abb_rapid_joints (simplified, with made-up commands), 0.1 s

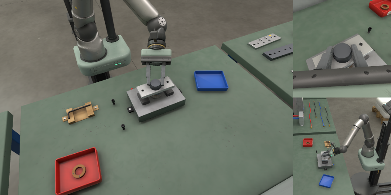R joints -22 18 15 115 -84 53 -58, 573 166 971, 76 -38 -53, -45 -89 0, 40. Torso joints 405. Camera 990 -27 1443, -59 22 -77, 39 92 -4
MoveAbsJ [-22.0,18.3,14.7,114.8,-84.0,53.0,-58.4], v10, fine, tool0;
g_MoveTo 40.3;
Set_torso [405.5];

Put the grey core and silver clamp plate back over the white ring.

MoveAbsJ [-22.5,19.5,14.4,115.7,-85.8,53.2,-55.9], v80, fine, tool0;
g_MoveTo 30.3;
